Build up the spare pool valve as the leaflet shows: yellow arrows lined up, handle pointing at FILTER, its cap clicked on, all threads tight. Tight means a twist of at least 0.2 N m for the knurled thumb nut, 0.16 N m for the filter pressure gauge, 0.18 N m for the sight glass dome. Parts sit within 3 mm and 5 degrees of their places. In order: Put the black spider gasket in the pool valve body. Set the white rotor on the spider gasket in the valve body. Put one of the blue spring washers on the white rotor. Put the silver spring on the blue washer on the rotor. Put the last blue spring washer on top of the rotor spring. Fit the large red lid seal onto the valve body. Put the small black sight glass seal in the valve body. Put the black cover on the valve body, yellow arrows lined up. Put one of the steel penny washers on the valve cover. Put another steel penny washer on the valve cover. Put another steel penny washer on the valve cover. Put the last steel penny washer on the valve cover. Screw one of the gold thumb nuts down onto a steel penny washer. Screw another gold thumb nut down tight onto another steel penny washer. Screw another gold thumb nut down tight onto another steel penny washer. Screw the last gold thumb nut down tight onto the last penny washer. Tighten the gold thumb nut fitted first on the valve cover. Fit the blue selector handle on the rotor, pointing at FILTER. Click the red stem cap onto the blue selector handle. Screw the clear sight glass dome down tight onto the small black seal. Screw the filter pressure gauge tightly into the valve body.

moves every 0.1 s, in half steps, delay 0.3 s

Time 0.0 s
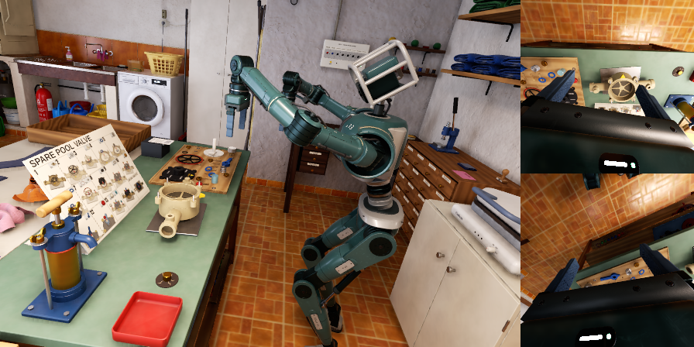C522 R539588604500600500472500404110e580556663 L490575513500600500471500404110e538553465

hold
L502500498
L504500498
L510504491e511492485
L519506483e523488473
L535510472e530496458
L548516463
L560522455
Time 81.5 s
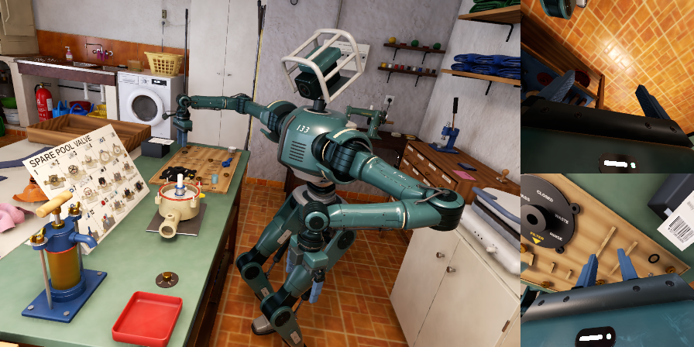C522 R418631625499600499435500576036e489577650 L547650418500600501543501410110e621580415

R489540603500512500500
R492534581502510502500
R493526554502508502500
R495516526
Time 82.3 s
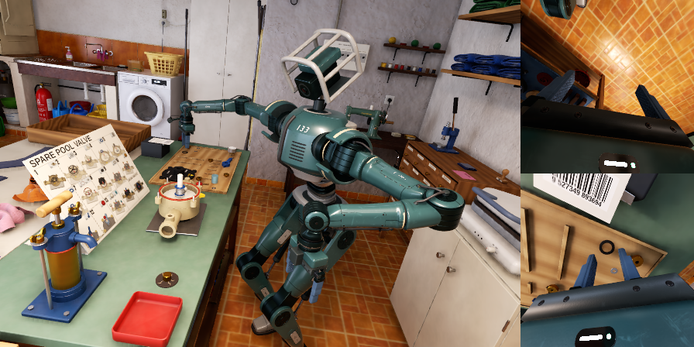C522 R416644660500600499447500585040e489578650 L547650418500600501543501410110e621580415

R498504498
R498510498
R498522498
R498532498
R498532498500500498500
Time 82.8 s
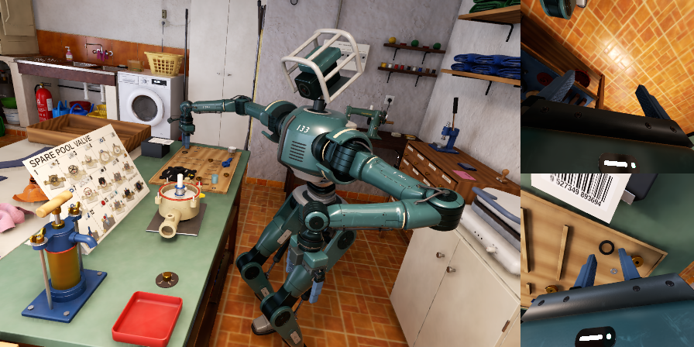C522 R416645660499600500447500585040e489578650 L547650418500600501543501410110e621580415

R500528498
R500518500
R500510500
hold
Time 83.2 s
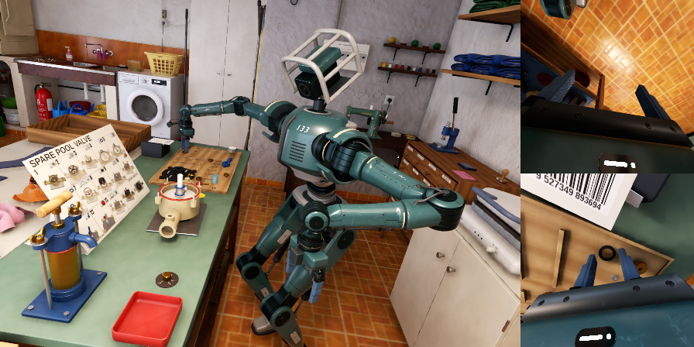C522 R415650660500600500447500585040e488579649 L547650418500600501543500410110e621580415

hold
R500504500500500500467
hold
hold
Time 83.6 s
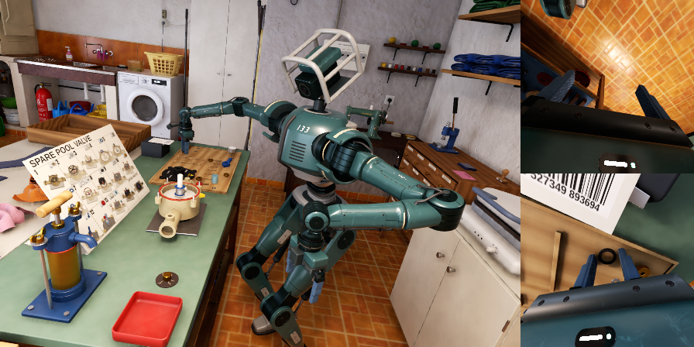C522 R415653660500600500448500585040e487580649 L547650418500600501543501410110e621580415

hold
hold
hold
hold
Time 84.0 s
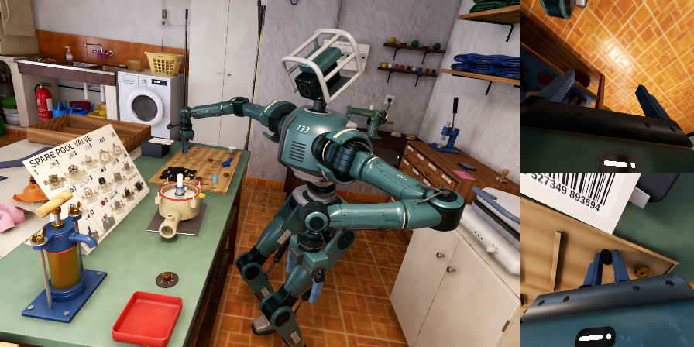C522 R415652660500600500448500585014e487580649 L547650418500600501543501410110e621580415

hold
R500500500
R500492500
R500474500
R500454498
R501436490500498500500
R505424476
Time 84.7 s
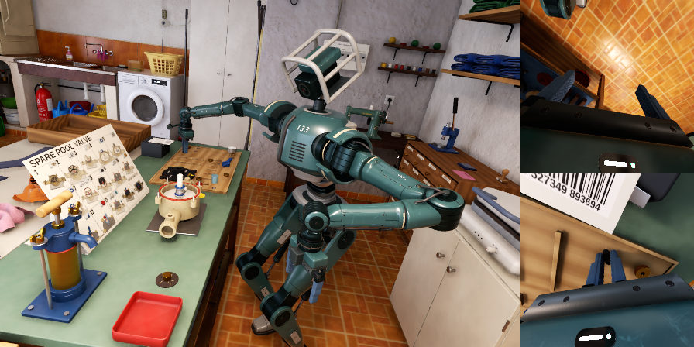C522 R415652660500600500447500585013e487580649 L547650418500600501543500410110e621580415

R511420449500494500500
R518422425500490500500
R523436403500488498500
R526452391500486498500
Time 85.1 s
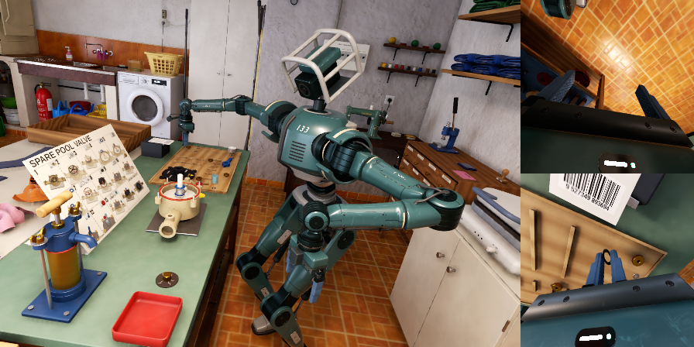C522 R416640657500600500447500585013e490578651 L547650418500600500543500410110e621580415

R528472384500486498500
R530488382498486498500
R530498382498484498500
R530502382498484498500
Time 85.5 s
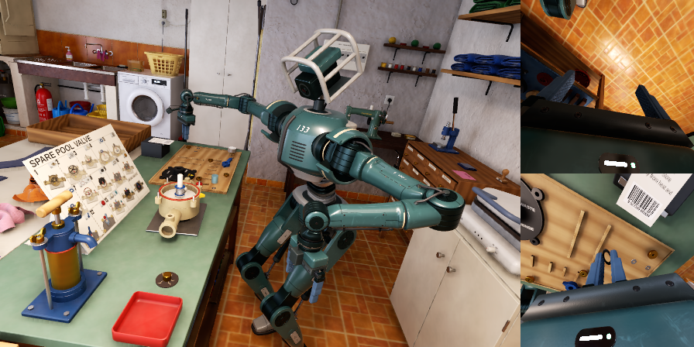C522 R420626638500600500440499580013e493576653 L547650418500600500543500410110e621580415

R530502382498486498500
R530502382498486500500
R530502384500484500500e458494470 Le500500498
R530500386500484498500
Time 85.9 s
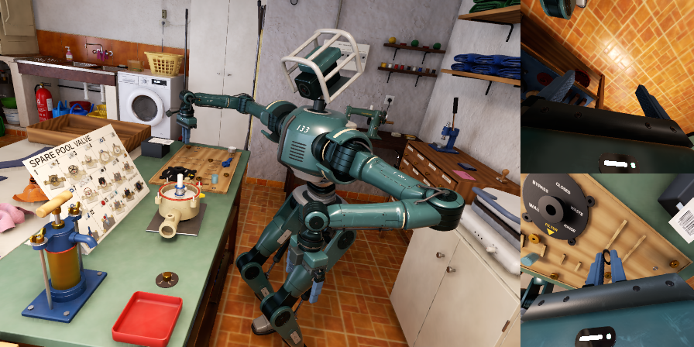C522 R425624614500600500431500573013e490576651 L547650418500600500543500410110e621580415

R528498386498486500500
R530502386498486500500
R530500384498486500500
R528500384500486498500
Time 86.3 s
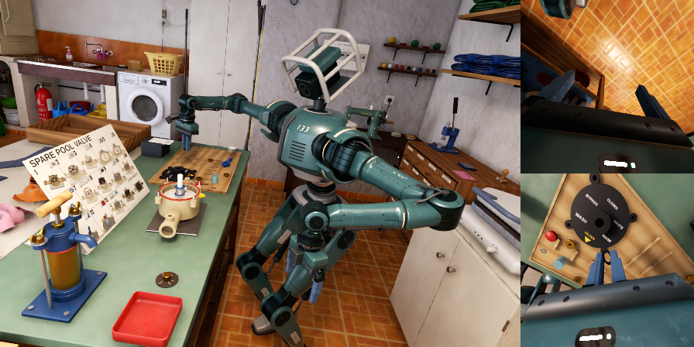C522 R431624590500600501424500565013e482576645 L547650418500600501543500410110e621580415

R528500386500484498500e444492425 Le500502500
R528502386500484500500
R528500386498486500500
R528500390498486500500
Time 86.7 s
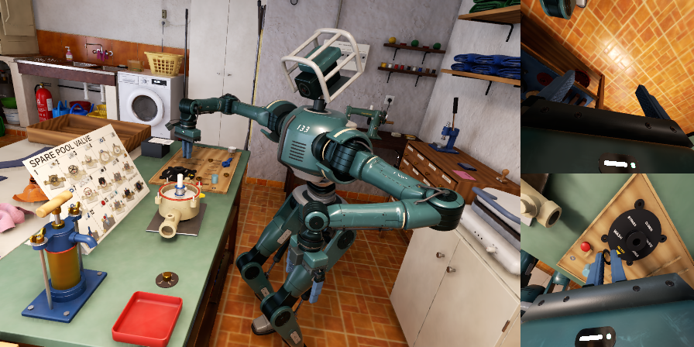C522 R437624565500600500418500557013e470576632 L547650418500600500543500410110e621580415

R523500405498488500500
R518500423500490500500
R512500451
R507500476
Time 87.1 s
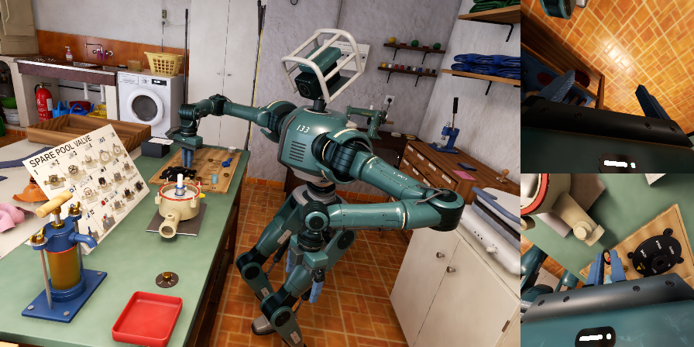C522 R443624541500600500412500547013e459575614 L547650418500600500543500410110e621580415

R502500492
R500500498498498500500
hold
hold
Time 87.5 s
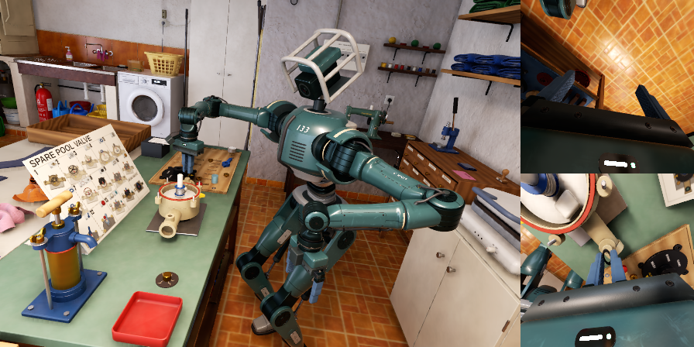C522 R445624530501600501410500543013e456575604 L547650418500600501543500410110e621580415

R500502502
R500504502
R498508502
R498512500502500502500
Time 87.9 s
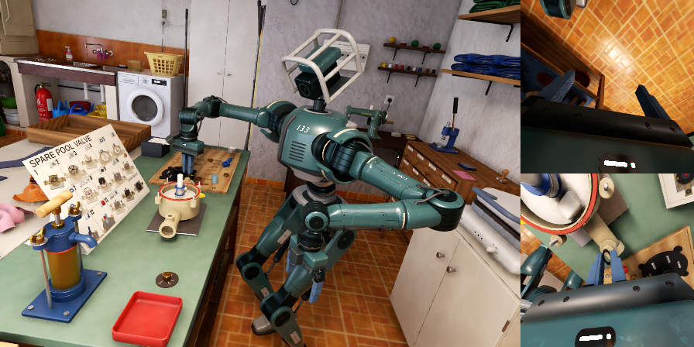C522 R445624529500600500409501542013e456575604 L547650418500600501543500410110e621580415

R498514500
R500514500
R500516500
R500518500
